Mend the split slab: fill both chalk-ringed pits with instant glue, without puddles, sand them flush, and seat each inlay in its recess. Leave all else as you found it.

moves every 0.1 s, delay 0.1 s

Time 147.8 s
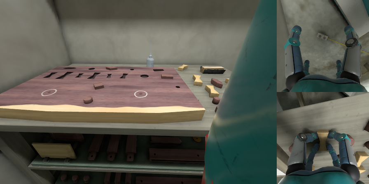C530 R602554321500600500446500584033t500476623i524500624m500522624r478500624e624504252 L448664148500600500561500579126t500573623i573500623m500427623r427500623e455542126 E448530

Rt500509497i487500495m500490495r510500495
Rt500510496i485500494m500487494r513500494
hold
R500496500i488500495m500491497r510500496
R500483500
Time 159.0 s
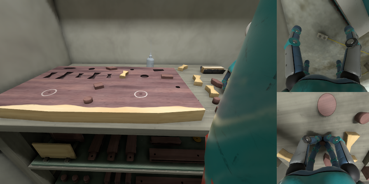C530 R591554344500600500443500582013t500488623i512500624m500514624r485500624e629498282 L448664148500600500561500579126t500573623i573500623m500427623r427500623e455542126 E448530

hold
hold
R500484500i491500495
R498469500
R492460500
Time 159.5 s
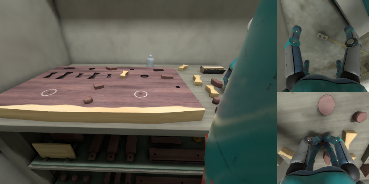C530 R591549344500600500443500582010t500489623i510500623m500513623r485500623e629497282 L448664148500600500561500579126t500573623i573500623m500427623r427500623e455542126 E448530

R483460500
R468471501
R456485501t500509495i489500494m500487493r511500494
R451494501t500508496i491500495m500488494r509500495
R450498501t500507496m499489495r509500496
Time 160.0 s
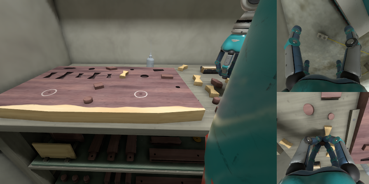C530 R575535344500600500442500582010t500489623i510500623m500513623r485500623e628492293 L448664148500600500561500579126t500573623i573500623m500427623r427500623e455542126 E448530

R450499501m499489495
R450499501t500508496i490501495m499488494r510501496e478481548
R450500501e474473549
R451501501m499487494r511501495
R460503501t500510495i488501494m499485493r512501494
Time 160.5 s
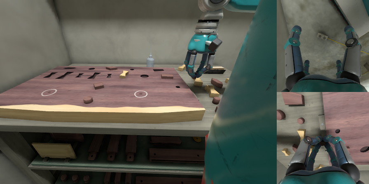C530 R547535344501600500442501582010t500489623i510500623m500513623r485500623e617485319 L448664148500600500561500579126t500573623i573500623m500427623r427500623e455542126 E448530

R472505501i488501493m499485492r512501493
R486503500t500510494i488501493m499485492r512501494
R495500500t500509495i490501494m499487493r510501495
R500500500500500500500t500507496i492501496m499489495r508501497
Ri492501496m499489494r508501496
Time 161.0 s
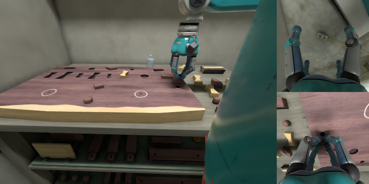C530 R536537344500600500442500582010t500490623i510500623m500513624r485500623e607480331 L448664148500600500561500579126t500573623i573500623m500427623r427500623e455542126 E448530

R500499500i492501496m499489494r508501496
Ri492501496m499489494r508501496
Ri492501496m499489494r508501496
Rt500508496i492501496m499488494r508501496
R500500499i492501496m499488494r508501496
R500507497500500501500i492501496m499488494r508501496
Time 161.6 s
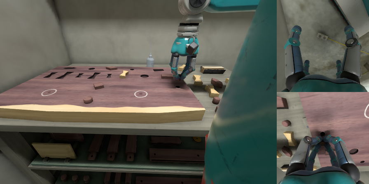C530 R537537344500600500442500582010t500489623i510500623m500513623r485500623e607480331 L448664148500600500561500579126t500573623i573500623m500427623r427500623e455542126 E448530

R499514494i492501496m498488494r508501496
R499515495i492501496m498488495r508501497
R500511499i492501496m498488495r508501497
R501507503i492501496m498488494r508501496
R501505504i492501496m498488494r508501496
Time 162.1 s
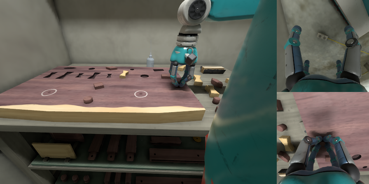C530 R536543343500600500442500582010t500489623i510500623m500513624r485500623e607483330 L448664148500600500561500579126t500573623i573500623m500427623r427500623e455542126 E448530

R501505502i492501496m498488494r508502496
R500507500t500509495i491502495m498487493r510502495
R500506500499500500500t499510495i491502496m498486493r512502495
Rt499510494i491502495m498485492r513502494
Ri491502495m498486492r512502494
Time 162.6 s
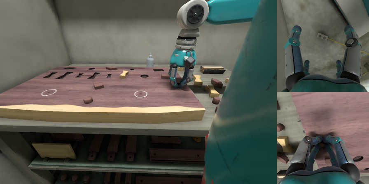C530 R536545344500600499442500582009t500490623i508500622m500512623r484500623e607484330 L448664149500600501561500579126t500573623i573500623m500427623r427500623e455542126 E448530

Rt499511494i491502495m497486492r512502494
Rt499513493i488502494m497482490r518502491
R500498499t499519487i478502485m497473481r528502483
R500494499t499524483i473502479m497467475r533502477
R500490499t499521485i476502483m497469478r530502480
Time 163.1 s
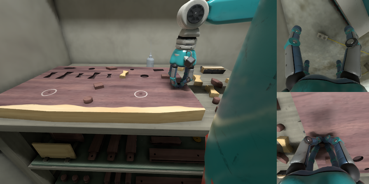C530 R536545344500600499442500582008t500491622i507500622m500512623r484500623e607484330 L448664148500600500561500579126t500573623i573500623m500427623r427500623e455542126 E448530

R501487499t499517489i482502488m497474483r525502485
R501484500t499516489i483502489m496474483r525502485
R500482501t499517489i483502489m496474483r526502485
R500487500t499517489i483502489m496474482r526502484
Rt499517489i483502489m496474482r526502484
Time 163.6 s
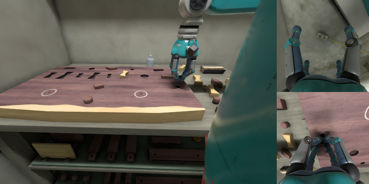C530 R536537344499600499442500582008t500491622i507500622m500512623r484500623e608481330 L448664148500600500561500579126t500573623i573500623m500427623r427500623e455542126 E448530

Rt499517489i483502489m496474482r526502484
Rt499517489i483502489m496474482r526502484
Rt499517489i483502490m496473482r527502484
Rt499517489i484502490m495473482r527502483
Rt499517489i484503490m495473482r527502483
Rt499517489i484503490m495473482r527502483
R500501500t498517489i484503490m495473482r527502483
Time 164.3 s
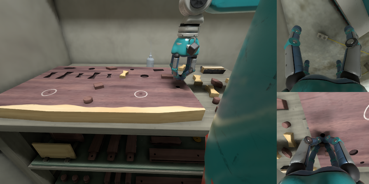C530 R536537343500600499442500582008t500491622i507500622m500512623r484500623e608481330 L448664148500600500561500579126t500573623i573500623m500427623r427500623e455542126 E448530

R499508498501500498500t498517489i484503490m495473481r527502483
R498515496502500497500t498517489i484503490m495473481r527503483
R498515497t498517489i484503490m495473481r527503482
R499512499t498517489i485503490m495473481r527503482
R501508502t498517489i485503491m495473481r528503482
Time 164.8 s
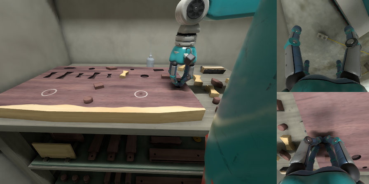C530 R536543342502600501442501582008t500491622i507500622m500512623r484500623e606481332 L448664148500600500561500579126t500573623i573500623m500427623r427500623e455542126 E448530

R501504504t498517489i485503491m495473481r528503482
R501504503t498518488i484503490m495472480r529503481
R500504501t498520486i481503488m495469477r532502478
R500504500t498522484i478503485m495467474r534502474
Rt498523483i477503484m495466472r535502473
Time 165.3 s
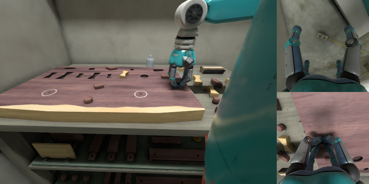C530 R536545343502600501442500582007t500491622i507500622m500512623r484500623e606482332 L448664149500600501561500579126t500573623i573500623m500427623r427500623e455542126 E448530

Rt498523483i478503484m495466472r533502475
Rt498522483i478503484m495467473r532503477
Rt498522483i478503485m495467474r532503477
R500501500t498522484i479503486m494467474r533503477
R500497500t498522484i479503486m494467474r533503476
R500493501t498522484i479503486m494467474r533503476
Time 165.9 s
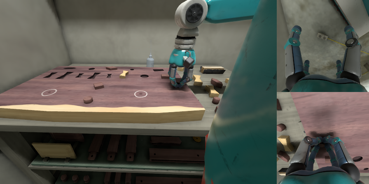C530 R536545343502600501442500582007t500491622i507500621m500512623r484500623e606482332 L448664149500600501561500579126t500573623i573500623m500427623r427500623e455542126 E448530

R500488500t498520486i482503489m494469477r531503478
R501485500t498516490i489504494m493475483r526503484
R501484500t498516490i488504494m493473482r527503483
R500489500t498516489i488504493m493472480r530503480
R500496499500500499500t498516489i488504493m493472480r530503480
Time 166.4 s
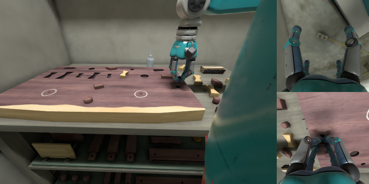C530 R536538343502600501442500582008t500491622i508500622m500512623r484500623e606479332 L448664148500600500561500579126t500573623i573500623m500427623r427500623e455542126 E448530

Rt498516489i488504493m493472480r530503480
R500499500t498516489i488504493m493472480r530503480
Rt498516489i488504493m492472480r530503480
Rt498516489i488504493m492472480r530503480
Rt498516489i488504493m492472480r529503480
Rt498516490i488504494m492472480r529503480
R499499499t498516490i488504494m492472480r530503480
R492500495t498516490i488504494m492472480r530503480
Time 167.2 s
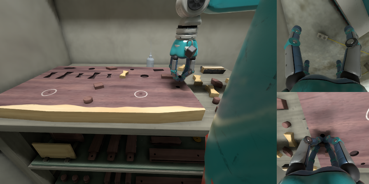C530 R536538343503600501442501582008t500491622i508500622m500512623r484500623e606479332 L448664148500600500561500579126t500573623i573500623m500427623r427500623e455542126 E448530

R485502490t498516490i488504493m492472480r530503480
R486505491t498516490i488504493m492472480r529503480
R492509494t498516490i488504493m492472480r529503480
R497512497t498516489i488504493m492472479r529503480
R499512498t498516490i488504494m492472480r529503480
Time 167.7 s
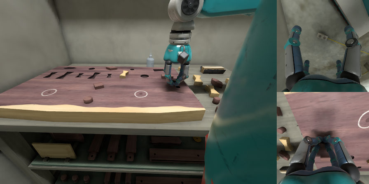C530 R530542339503600501442501582008t500490622i508500622m500512623r484500623e601480336 L448664148500600500561500579126t500573623i573500623m500427623r427500623e455542126 E448530

R499507499t498516490i488504494m492472480r529504480
Rt498516490i488504493m492472480r529504480
Rt498517488i486504491m493471478r530504479
Rt498519487i483504489m493468475r532503476
Rt498516490i486502492m497473481r527502483
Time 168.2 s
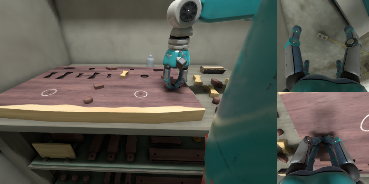C530 R530544339503600501442501582008t500490622i508500622m500512623r484500623e600482336 L448664148500600500561500579126t500573623i573500623m500427623r427500623e455542126 E448530

Rt500505497i495501498m498490495r510501496
Rt500499500i501500500m500501500r499500500
Rt500498500i502500500m500502500r498500500
Rt500497500i504500500m500503500r497500500
Rt500496500i504500500m500504500r497500500
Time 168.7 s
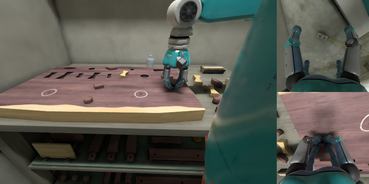C530 R530544339503600501442501582012t500488623i510500622m500514623r482500623e600482336 L448664148500600500561500579126t500573623i573500623m500427623r427500623e455542126 E448530

Rt500486500i515500500m500512499r488500499
Rt500488501i514500501m500510500r491500500
Rr495500500
hold
R500498500t500499500r501500500
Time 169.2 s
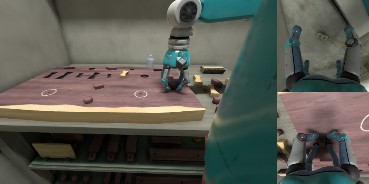C530 R530544339503600501442501582036t500475623i524500623m500524623r473500623e600482336 L448664148500600500561500579126t500573623i573500623m500427623r427500623e455542126 E448530

R500491500r501500500
R500484500i501500500
R501482500
R501484500
R500490500
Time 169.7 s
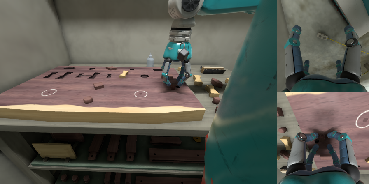C530 R530538339503600501442501582037t500475623i525500623m500525623r474500623e601479336 L448664148500600500561500579126t500573623i573500623m500427623r427500623e455542126 E448530

hold
hold
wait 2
R502495502500500502500
R503492504500500503500
R503499503499500502500
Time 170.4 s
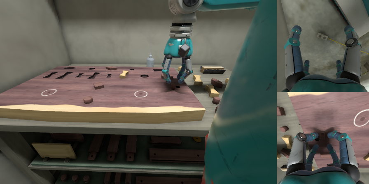C530 R530536340502600501442500582037t500475623i526500623m500525623r474500623e602477336 L449664148500600500561500579126t500573623i573500623m500427623r427500623e455542126 E448530

R502507501
R501507500
R500502500
hold
hold
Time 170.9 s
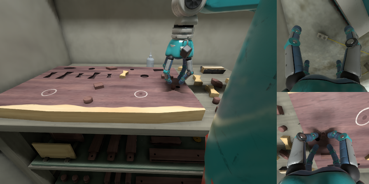C530 R531538340500600500442500582037t500475623i526500623m500525623r474500623e603479335 L448664148500600500561500579126t500573623i573500623m500427623r427500623e455542126 E448530

hold
R499505499t500505500i495500500m500495500r505500500
R498510497
R499512498t500505500i494500500m500495500r505500500
R500510499t500505500i494500500m500495500r505500500
R500505500t500505500i494500500m500495500r505500500
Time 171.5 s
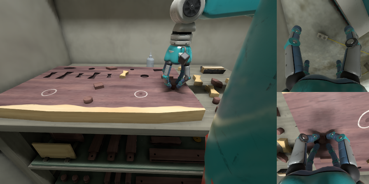C530 R531543340500600500442500582027t500480623i521500623m500521623r479500623e602480335 L448664148500600500561500579126t500573623i573500623m500427623r427500623e455542126 E448530

R500501500t500505500i494500500m500495500r505500500
Rt500505500i494500500m500495500r505500500
Rt500505500i494500500m500495500r505500500
Rt500505500i494500500m500495500r505500500
Rt500505500i494500500m500494500r506500500
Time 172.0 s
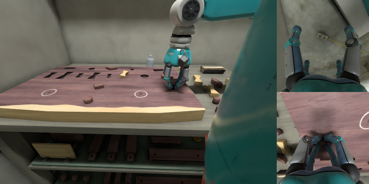C530 R531544340500600500442500582014t500487623i513500624m500514624r485500624e602481335 L448664148500600500561500579126t500573623i573500623m500427623r427500623e455542126 E448530

Rt500502499i496500498m500496498r504500498
Rt500505496i491500494m500491495r509500495
Rt500509494i486500491m500487492r513500492
Rt500510494m500486492r514500492
hold
hold
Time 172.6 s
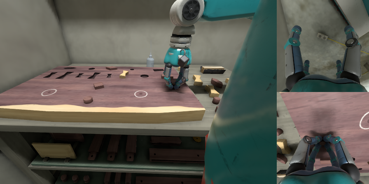C530 R531544340500600500442500582011t500488623i511500623m500513623r487500623e602481335 L448664148500600500561500579126t500573623i573500623m500427623r427500623e455542126 E448530

R500490500t500509496
R502481501
R508478505
R514482509
R514493510
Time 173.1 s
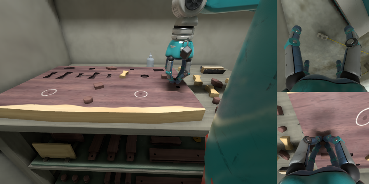C530 R532537341500600500442500582011t500488623i511500623m500513623r487500623e604478334 L449664148500600500561500579126t500573623i573500623m500427623r427500623e455542126 E448530

R511503508
R506503504
R502500501
hold
hold
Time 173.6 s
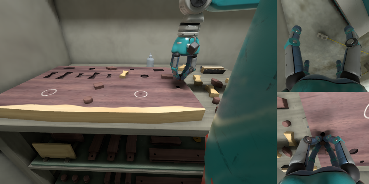C530 R537537344500600500442500582011t500488623i511500623m500513623r487500623e608479330 L448664148500600500561500579126t500573623i573500623m500427623r427500623e455542126 E448530

hold
R500508498
R500517497
R500516498
R500512500e499501501
R500508502
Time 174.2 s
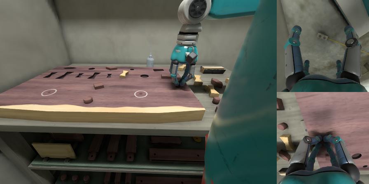C530 R537543343500600500442500582011t500488623i511500623m500512623r487500623e607480331 L448664148500600500561500579126t500573623i573500623m500427623r427500623e455542126 E448530

R501504504
R500504502
R500504500
hold
hold
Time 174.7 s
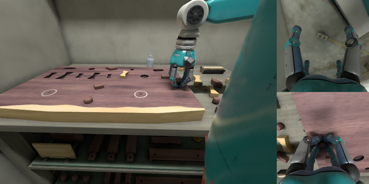C530 R537545345500600500442500582010t500488623i511500623m500512623r487500623e607481331 L448665149500600501561500579126t500573623i573500623m500427623r427500623e455542126 E448530

R500499499
R500495499t500515491i480499487m500479487r521499487
R500491500t500522484i470500477m500470477r530500477
R501487500t500523483i469500476m500469476r532500476
R500484500m500469475
R500483499i469500475m500468475r530500477
R500488500t500521485
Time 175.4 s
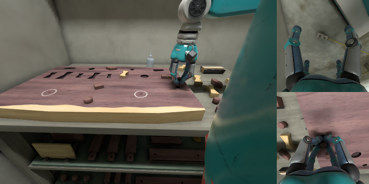C530 R537541344500600500442500582009t500490622i511500623m500512623r488500622e607478331 L448664149500600500561500579126t500573623i573500623m500427623r427500623e455542126 E448530

hold
hold
hold
hold
R491501494
R484503488
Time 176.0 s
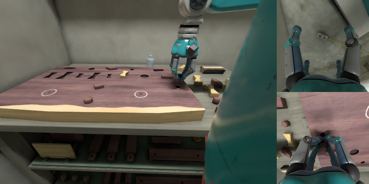C530 R537538344500600500442500582009t500490622i511500623m500512623r488500622e608478331 L448664148500600500561500579126t500573623i573500623m500427623r427500623e455542126 E448530

R486507490
R492512494
R497514498
R499513499
R500508499
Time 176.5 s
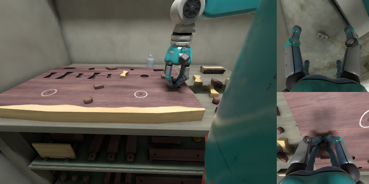C530 R531543340500600500442500582009t500490622i511500623m500512623r488500622e602479335 L448664148500600500561500579126t500573623i573500623m500427623r427500623e455542126 E448530

hold
hold
Rt500517489i475500483m500474482r524500484
Rt500506497i491500495m500490495r509500496
Rt500499500i501500500m500501500r499500500
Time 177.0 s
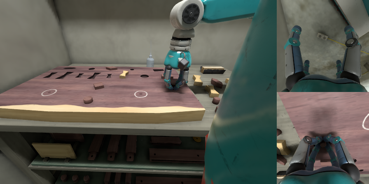C530 R531545340500600500442500582009t500490622i511500623m500512623r488500622e602480335 L448664148500600500561500579126t500573623i573500623m500427623r427500623e455542126 E448530

Rt500498500i502500500m500502500r498500500
R500500500t500497500i503500500m500503500r497500500
Rt500496500i504500500m500504500r497500500
Rt500488500i514500500m500512500r488500500
Ri516500500m500514500r490500500
Ri516500500m500514500
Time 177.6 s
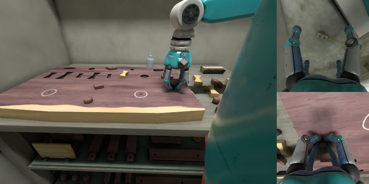C530 R531546340500600500442500582021t500483623i516500623m500517623r482500623e602480335 L448664148500600500561500579126t500573623i573500623m500427623r427500623e455542126 E448530

Ri512500500m500510500
R500498500i508500500m500507500
R500491500m500504500
R500484500t500499501i498500501m500497501
R500482500i494500501m500494501
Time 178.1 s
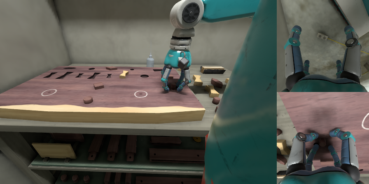C530 R531544340500600500442500582043t500475623i533500622m500532623r474500623e602479335 L448664148500600500561500579126t500573623i573500623m500427623r427500623e455542126 E448530

R500484500
R501490500i495500500m500496500
hold
R500499500
hold
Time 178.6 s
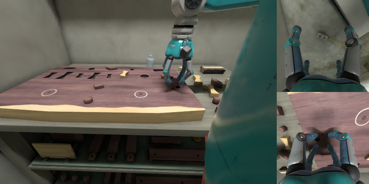C530 R531538340500600500442500582038t500474624i526500623m500526623r474500623e603476335 L448664148500600500561500579126t500573623i573500623m500427623r427500623e455542126 E448530

hold
R500505500t500505500i496500500m500495500r503500501
R500511500t500506500i495500500m500494500r504500501
R500512500t500506500i495500500r504500500
R500510500t500506500i495500500m500494500r506500500
R500505500t500506500i495500500m500494500r506500500
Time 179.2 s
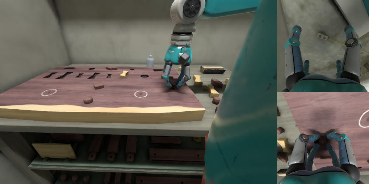C530 R531543340500600500442500582027t500480624i522500623m500521623r478500623e602478335 L448664148500600500561500579126t500573623i573500623m500427623r427500623e455542126 E448530

Rt500506500i495500500m500494500
Rt500506500i495500500m500494500r506500500
Rt500506500i494500500m500494500r506500500
Rt500506500i494500500m500494500r506500500
Rt500501499i494500499m500498499r506500499
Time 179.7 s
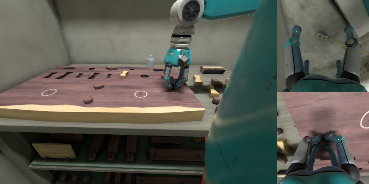C530 R531544340500600500442500582013t500488624i515500624m500514624r485500624e602479335 L448664148500600500561500579126t500573623i573500623m500427623r427500623e455542126 E448530

Ri494500500r501500499
Rt500505497i497500498m500493497r505500497
Rt500510496i492500496m500488495r510500495
Rt500512495i488500493m500484493r515500493
Rt500510496i490500495m500487494r512500495
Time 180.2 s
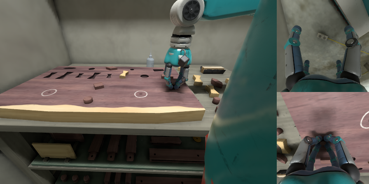C530 R531544340500600500442500582011t500489624i512500624m500513624r487500623e602479335 L448664148500600500561500579126t500573623i573500623m500427623r427500623e455542126 E448530

Rt500509496m500487494
R500498500m500486493
R500490500i490500494r512500494
R501482501
R507479505t500510495i489500494
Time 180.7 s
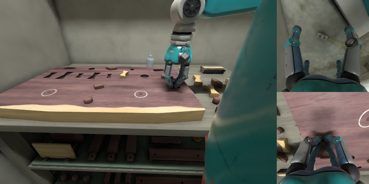C530 R531541340500600500442500582011t500489624i512500623m500513624r487500624e602478335 L448664148500600500561500579126t500573623i573500623m500427623r427500623e455542126 E448530

R513482508
R514492509
R511502507
R506504504
hold
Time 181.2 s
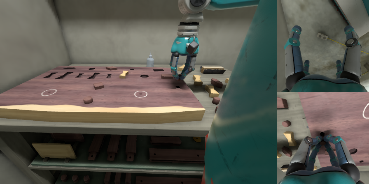C530 R537537344500600500442500582011t500489624i512500623m500513624r487500624e607476331 L448664148500600500561500579126t500573623i573500623m500427623r427500623e455542126 E448530

hold
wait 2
R500508498501500500500
R500516496502500499500
R500516497
R501512499
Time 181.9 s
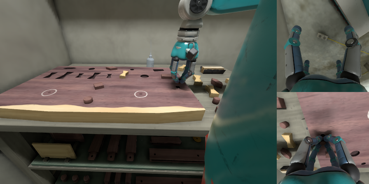C530 R537541344501600501443499582011t500489624i512500623m500513624r487500624e607477331 L448664148500600500561500579126t500573623i573500623m500427623r427500623e455542126 E448530

R501507502
R501504504
R501506503i488500494m500484492r514500493
R501507501t500511494i488500493m499483491r515500491
R500504500i489500494m500485492r513500493
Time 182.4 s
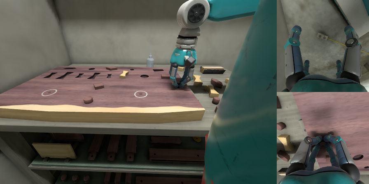C530 R537545344501600502442499582010t500489624i511500623m500513624r487500624e607478332 L448664148500600500561500579126t500573623i573500623m500427623r427500623e455542126 E448530

Ri487500493m500484491r515500492
Rt500512494m500483491
hold
R500503500t500514493i483500491m500480489r518500490
R500500500t500521487i474500482m500470480r528500481
R500496500t500526482i468500475m500465473r533500474
R500492500m500465472r533500473
